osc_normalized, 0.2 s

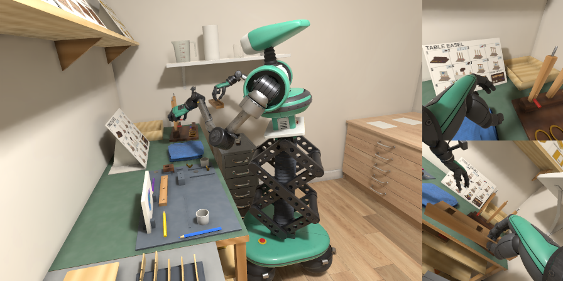R 456 -347 1000, 27 17 -95, 83 46 32, 2, tips 15 39 123, 22 56 125, 8 57 125, -9 40 59, -20 38 54. L 606 -14 947, 36 -47 -81, -87 -47 -12, 56, tips 15 -11 124, 23 -82 125, 6 -83 125, -10 -40 66, -21 -39 60. Base. Camera -82 1274 1315, 33 -88 -34, -94 -32 -8

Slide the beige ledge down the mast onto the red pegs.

[0.000, 0.000, 0.000, 0.000, 0.000, 0.000, 1.00, 0.000, 0.000, 0.000, 0.000, 0.000, 0.000, 0.000, 0.000, 0.000, 0.000, 0.000, 0.000, 0.000, 0.000, 0.000, 0.031, -0.050, -0.017, 0.000, 0.000, 0.000, -0.17, 0.000, 0.000, 0.000, 0.000, 0.000, 0.000, 0.000, 0.000, 0.000, 0.000, 0.000, 0.000, 0.000, 0.000, 0.000, 0.000, 0.000, 0.000]
